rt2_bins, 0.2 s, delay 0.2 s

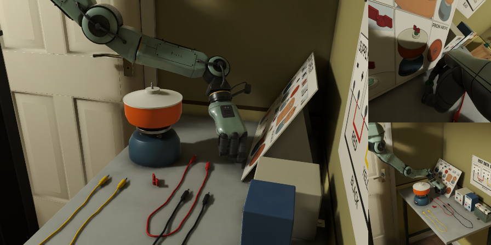R 714 121 11, 1 -3 -100, 54 -84 3, 6, tips 22 37 128, 24 72 130, 8 52 84, -14 49 74. Base. Camera 900 -730 485, -34 86 -38, 93 36 -1

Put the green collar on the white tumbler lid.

0 128 128 148 128 128 146 255 128 128 128 128 128 128 128 128 125 128 128 127 128 128 128
